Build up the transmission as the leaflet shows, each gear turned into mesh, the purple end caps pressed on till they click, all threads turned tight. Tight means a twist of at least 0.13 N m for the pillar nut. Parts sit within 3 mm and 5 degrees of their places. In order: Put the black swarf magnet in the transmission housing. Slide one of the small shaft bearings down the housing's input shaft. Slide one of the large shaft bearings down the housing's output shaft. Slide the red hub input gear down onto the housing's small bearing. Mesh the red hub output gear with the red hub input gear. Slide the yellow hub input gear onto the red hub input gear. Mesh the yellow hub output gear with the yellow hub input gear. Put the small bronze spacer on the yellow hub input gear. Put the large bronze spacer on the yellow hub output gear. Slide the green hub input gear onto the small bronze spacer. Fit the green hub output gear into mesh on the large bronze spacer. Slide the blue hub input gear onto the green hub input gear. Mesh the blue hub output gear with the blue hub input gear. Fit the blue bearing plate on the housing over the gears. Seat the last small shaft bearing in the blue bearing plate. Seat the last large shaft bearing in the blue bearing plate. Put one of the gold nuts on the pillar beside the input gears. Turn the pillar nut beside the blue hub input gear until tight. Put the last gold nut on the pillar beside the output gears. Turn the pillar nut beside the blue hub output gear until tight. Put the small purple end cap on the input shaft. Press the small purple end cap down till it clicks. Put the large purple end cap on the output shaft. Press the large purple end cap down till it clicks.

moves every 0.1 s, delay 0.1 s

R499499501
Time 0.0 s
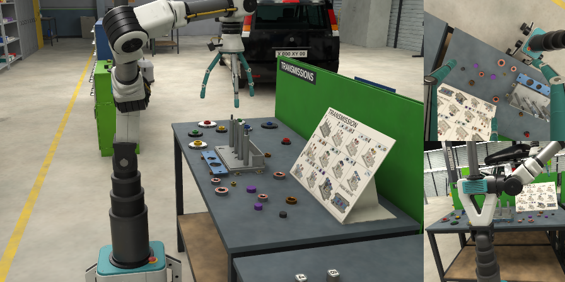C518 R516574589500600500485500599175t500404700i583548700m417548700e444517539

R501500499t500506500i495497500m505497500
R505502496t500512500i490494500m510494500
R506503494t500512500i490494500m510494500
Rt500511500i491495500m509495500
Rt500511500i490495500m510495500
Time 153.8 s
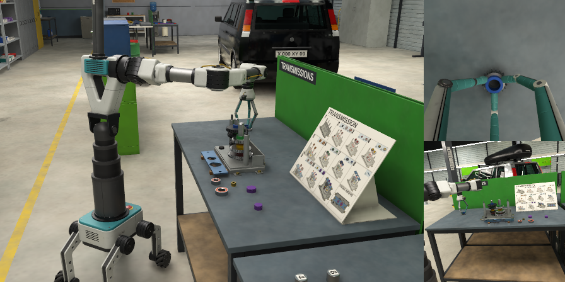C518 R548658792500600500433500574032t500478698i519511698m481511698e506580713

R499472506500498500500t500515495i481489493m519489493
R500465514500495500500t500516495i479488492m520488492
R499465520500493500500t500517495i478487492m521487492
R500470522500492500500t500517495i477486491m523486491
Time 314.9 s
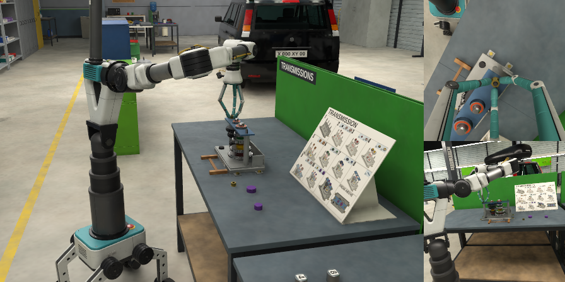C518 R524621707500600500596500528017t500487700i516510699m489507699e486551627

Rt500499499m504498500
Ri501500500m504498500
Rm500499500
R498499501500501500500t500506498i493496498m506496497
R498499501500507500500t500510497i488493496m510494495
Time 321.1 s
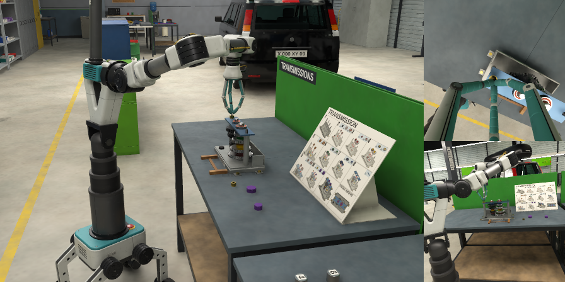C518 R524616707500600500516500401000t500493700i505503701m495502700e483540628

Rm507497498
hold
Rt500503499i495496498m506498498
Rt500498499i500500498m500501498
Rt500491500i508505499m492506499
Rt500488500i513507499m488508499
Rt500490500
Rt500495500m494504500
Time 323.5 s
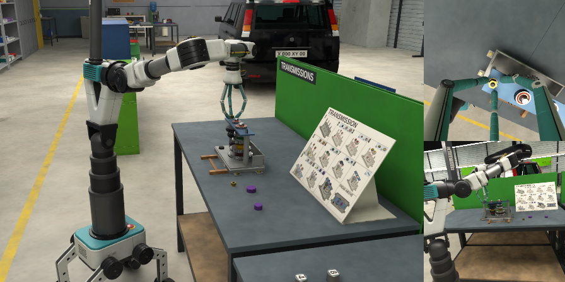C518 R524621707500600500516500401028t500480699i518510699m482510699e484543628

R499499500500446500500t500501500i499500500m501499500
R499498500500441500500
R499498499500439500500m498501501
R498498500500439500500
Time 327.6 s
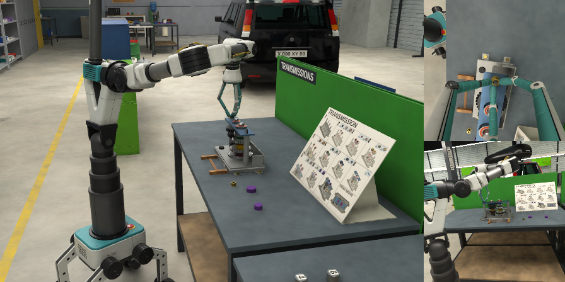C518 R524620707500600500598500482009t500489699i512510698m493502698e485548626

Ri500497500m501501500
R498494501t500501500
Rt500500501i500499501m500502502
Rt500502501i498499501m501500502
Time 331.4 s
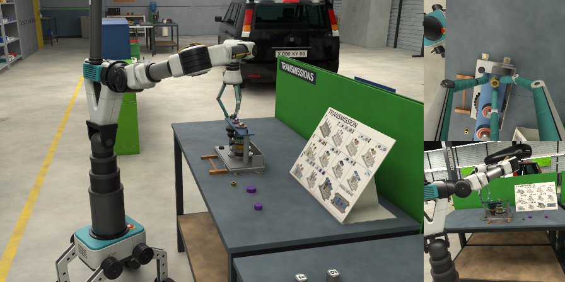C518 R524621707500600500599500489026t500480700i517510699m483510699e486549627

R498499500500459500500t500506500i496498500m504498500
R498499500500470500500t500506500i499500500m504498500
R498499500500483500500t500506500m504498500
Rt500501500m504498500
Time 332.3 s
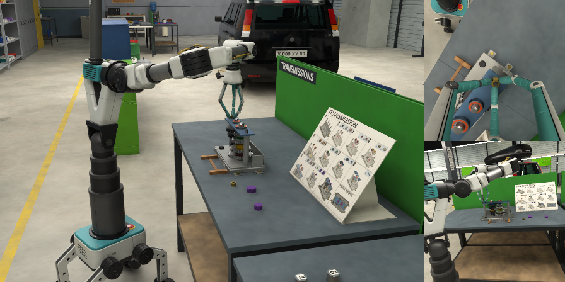C518 R524621707500600500595500533014t500487700i515509700m491505700e486551627

R499498501500518500500
R499498501500522499500t500514495i482490493m515490493
R499498501500523499500i482492493
R499498501500523500500t500516494i478492492m516488492
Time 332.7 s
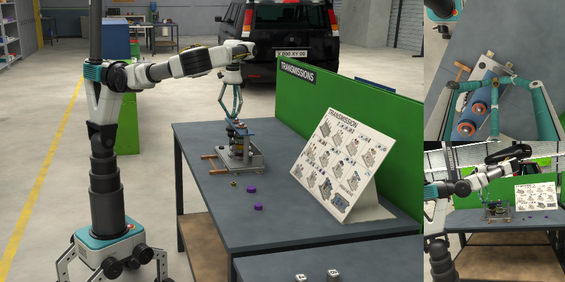C518 R524621707500600500598500517011t500489699i515507699m493505699e486550627

R499498501500523500500t500518493i475492490m518486490
R499498501500523500500t500520493i472491489m520483489
R499498501500521499500i471493489m519482489
R499498501501516499500t500519493i470495490m517481490
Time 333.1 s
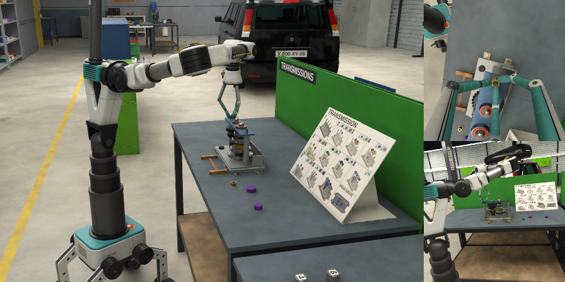C518 R524621707499600500600501492012t500489699i517504699m495507699e486548627

R500498502501512499500i469497490m516479490
R500498502501510500500i468498489
R499499501500499500500
Rm518498493
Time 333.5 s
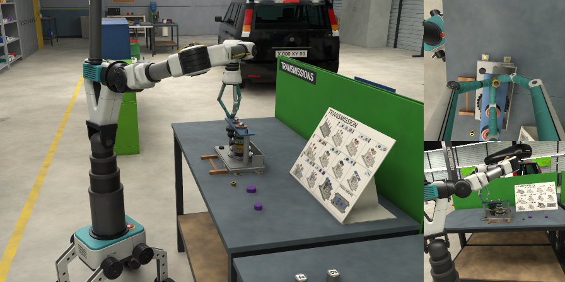C518 R523621707500600500597501477010t500491699i517505699m494495697e485548627

Ri469495488m519499492
hold
Ri472493489
Rt500515494i475494491m517500494
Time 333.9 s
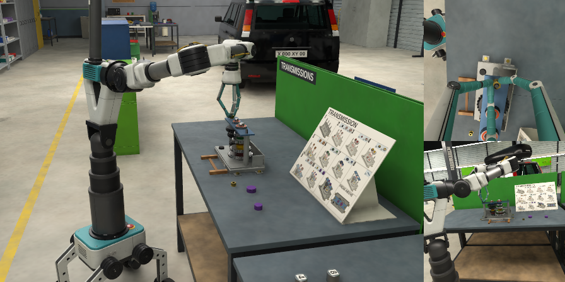C518 R523621708499600500598501480009t500492699i514508699m494494696e485549627

Rt500511496i481496494m513502497
Rt500508497i485497495m509504498
Rt500506498i488498496m507505499
R502499497t500505498i490499497m505506500
R502497497t500503499i490501497m504507500
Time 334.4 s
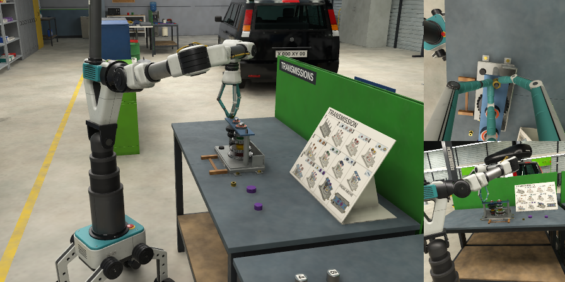C518 R523621708499600500598501480011t500491699i516507699m493495696e485549626

R501494498i491501498m504507501
R501491498t500502500i491501498m503507501
R501489499i491501498
R501487500t500504499i492500498m502500499
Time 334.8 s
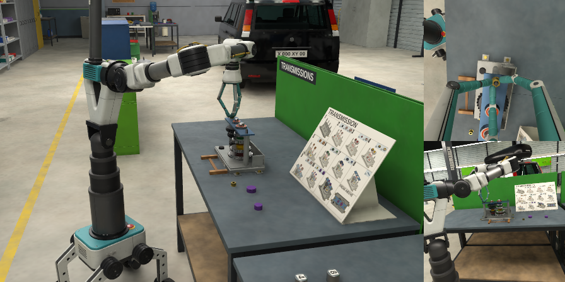C518 R524620707499600500598501480012t500489700i514511700m492501698e485549626

R501487502i500498500
R500490503t500503499i500497500m501501500
Ri500497500
R498497501t500500501i501499501m499502502
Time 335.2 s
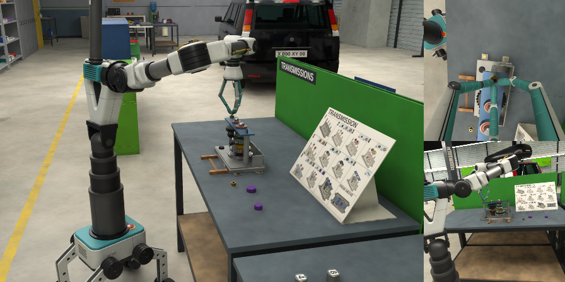C518 R525617707500600500598500480005t500493699i511507698m494503698e485546627

Rt500502501i498498501m501499502
Rt500503501m502499501
Rt500505500i496498500m504498500
Ri496498500
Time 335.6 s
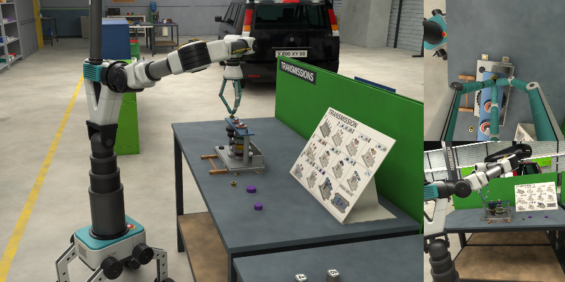C518 R524616707500600500598500480002t500494700i509505699m495504700e485545627

Ri496498500
Ri496497500m503497499
Ri499499500m502497499
Rt500505498i496497498m506495497
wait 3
Rt500502499i498499499m503497498
Rt500493499i504502499m495502499
Rt500486500i510506500m489506500
Rt500486500i511506500m488506500
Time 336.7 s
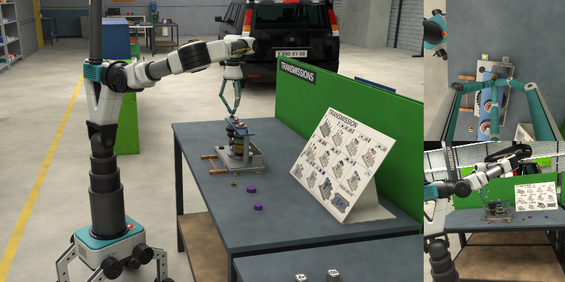C518 R524617707500600500598500480001t500494700i507504699m494504700e485545627

hold
hold
hold
hold
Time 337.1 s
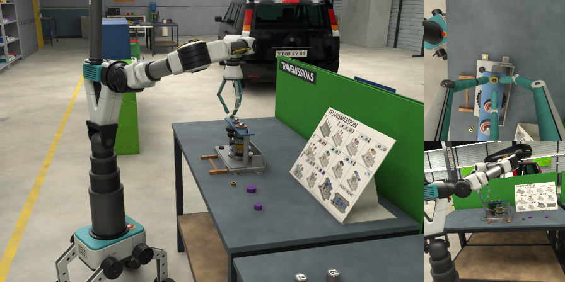C518 R524617707500600500598500480027t500480700i518510699m483510700e485545627

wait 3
R498503500
R498507500
R498511500
R499512500
R499508500
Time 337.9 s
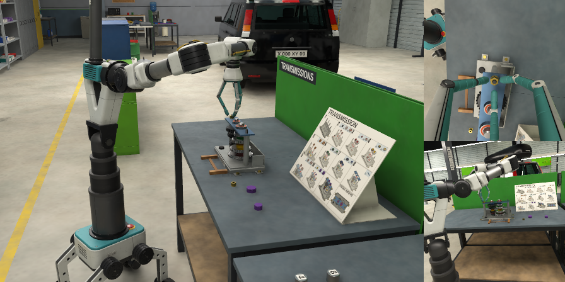C518 R524619707500600500598500480027t500480700i518510699m483510700e485546627

R499504500
hold
hold
hold
R498499501500487500500t500501500i499500500m501500500
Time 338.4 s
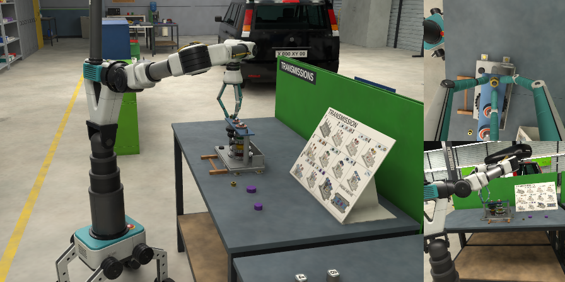C518 R524621707500600500598500480027t500480700i518510699m483510700e485548627

R498499500500473500500t500503500i498499500m503499500
R498499500500462500500t500505500i496498500m505497500
R499498500500461499500t500505500i496498500
R499498500500471500500t500505500i496498500m505497500
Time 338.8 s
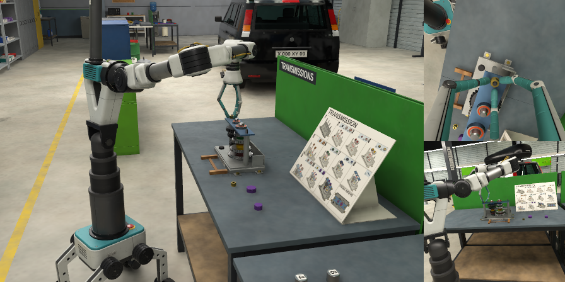C518 R524621707500600500600500508020t500484700i515509700m486508700e486549627

Rt500505500i501500500m505497500
Rt500500499m505497500
Rm505497500
Rt500503499i498498499m502499499
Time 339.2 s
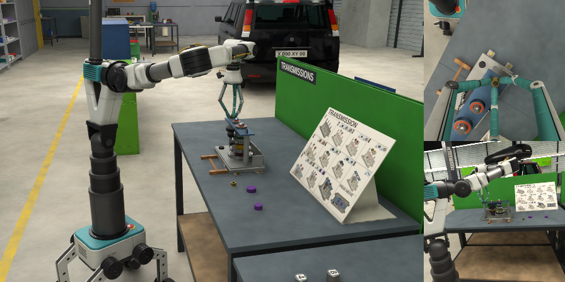C518 R524621707500600500596500527016t500486699i516510700m491505700e486550627

Rt500509498i490494497m508495496
R498499501500504499500t500511497i487493496m511494495
R498499501500511499500t500512496i486492495m514492494
R498498501500518500500t500513496i484491494m516491493
R499498501500522500500t500514495i483491493m517490492
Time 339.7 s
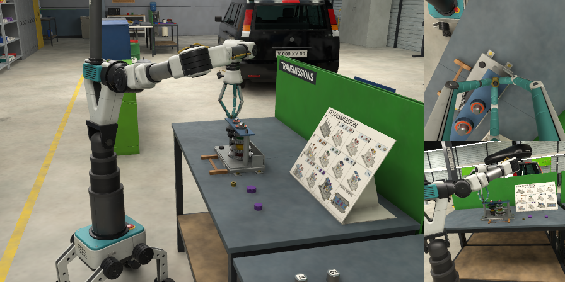C518 R524621707500600500597500524012t500488699i515508699m493505699e486549627

R499498501500523500500i482491493m516489492
R499498501500523500500t500515494i479491492m518487491
R499498501500523499500t500518494i475492491m519485490
R499498501500523499500t500519493i471492489m520482489
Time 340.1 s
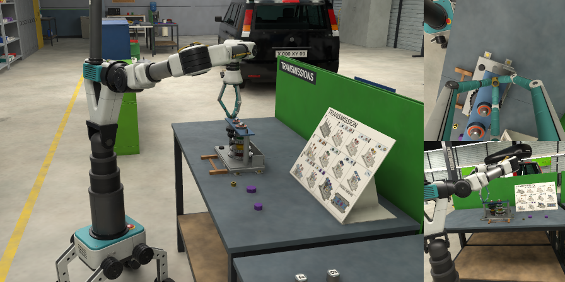C518 R524621707500600500600500499012t500489699i516506699m494506699e486548627

R499498502500521499500i470493489
R500498502501516500500i470495489m518480489
R499499501500500500500i469497489m517479489
hold
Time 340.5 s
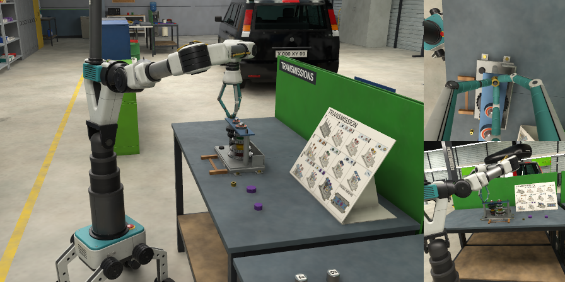C518 R524621706500600499597500475009t500489699i510511698m497507698e485547627

Rt500519493i491485495m517485490
Rt500518494i499490499m521497492
hold
Ri498490498
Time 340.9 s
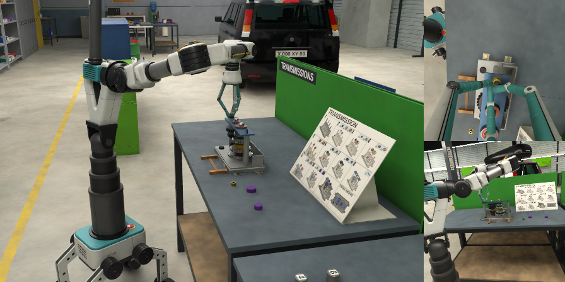C518 R523621706499600499598501481004t500492698i492504692m495493696e485547627

Rt500515495i503493500m518500494
R501499502501500499500t500498501i512498508m504508503
hold
Ri511497507
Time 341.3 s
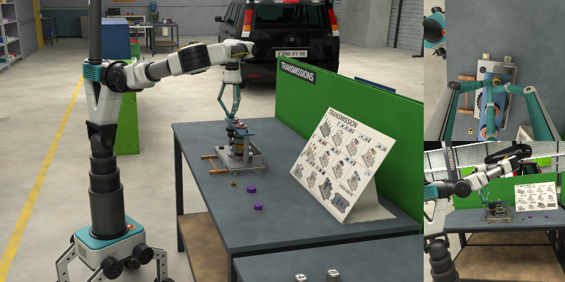C518 R523621706500600499598500481007t500490700i492504694m492494699e485547627

R501500501t500506498i510497503m508506498
R501498501t500510497i505494501m513503496
R501495501
R500492502i506494501m511504497
R501489502t500507498i506495502m510505498
